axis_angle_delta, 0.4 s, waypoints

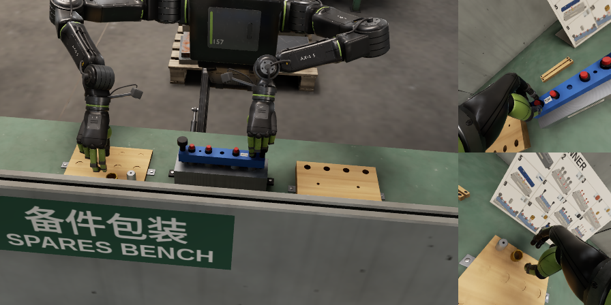R 564 -310 894, 0 0 -100, 100 1 0, 44, tips 15 17 125, 24 76 125, 6 77 126, -10 40 66, -22 39 59. L 506 88 926, 2 -1 -100, -100 -1 -2, 5, tips 15 -31 125, 16 -58 126, 7 -44 70, -10 -40 62, -21 -38 57. Base. Camera 1545 74 1869, -73 -3 -68, -8 100 4

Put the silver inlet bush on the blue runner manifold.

right position: 0.0 6.7 -1.3; rotation: -0.95 -0.12 0.30 0.1; gripper: 4.5; thumb: 0.0 0.0 0.0; index: 0.0 0.0 0.0; middle: 0.0 0.0 0.0; ring: 0.0 0.0 0.0; little: 0.0 0.0 0.0
left position: 0.0 0.2 1.4; gripper: 1.1; thumb: 0.0 0.3 0.0; index: -0.1 -0.7 -0.1; middle: 0.0 0.0 0.3; ring: 0.0 0.0 0.2; little: 0.0 -0.1 0.2
